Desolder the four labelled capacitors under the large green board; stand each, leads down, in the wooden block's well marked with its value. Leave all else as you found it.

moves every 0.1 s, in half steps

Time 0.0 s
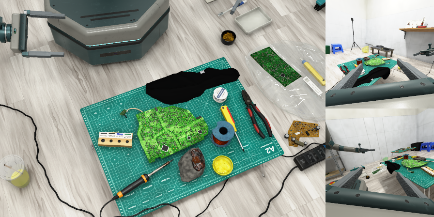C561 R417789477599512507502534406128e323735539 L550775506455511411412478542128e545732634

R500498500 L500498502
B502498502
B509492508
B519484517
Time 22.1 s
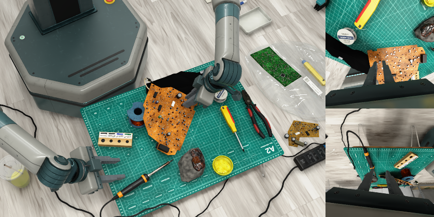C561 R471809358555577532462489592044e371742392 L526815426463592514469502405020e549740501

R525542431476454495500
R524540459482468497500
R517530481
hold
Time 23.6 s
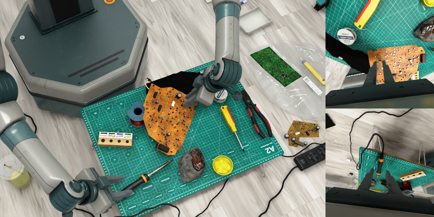C561 R475816349550579535443500582044e389737388 L526815426463592514469502405020e549740501

R500498502e488528495 Le508522498
Re492522496 L500498500
hold
hold
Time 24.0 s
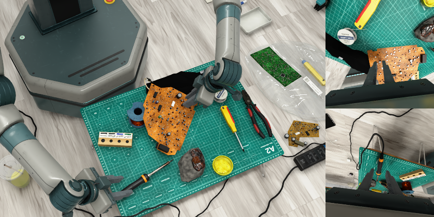C561 R475816349550579535443500582044e387741387 L526815426463592514469502405020e551743501

hold
hold
R515516511 L492514504
R529534519 L486528505
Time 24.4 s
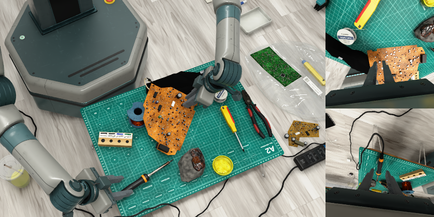C561 R476816349550579535443500582044e387741387 L525816426463592514469502405020e551744501

R539548526 L482538507
R539550526 L482538507
R535546524 L488528505
R529542521
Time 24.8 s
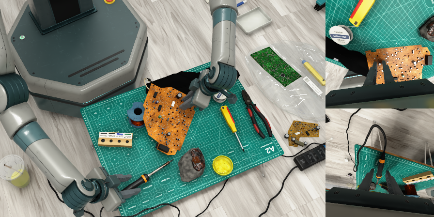C561 R482824353550579535442500582044e395742390 L523821427462592514469502405020e549746501

R519530515
L498500502
hold
hold
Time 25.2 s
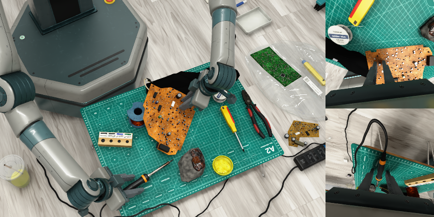C561 R484827354550579535443500582044e399743391 L523822427463592514469502405020e548746502

hold
R500498502500500498460 L500498500500500500480
R500496502500500498460
R500496502500500500464
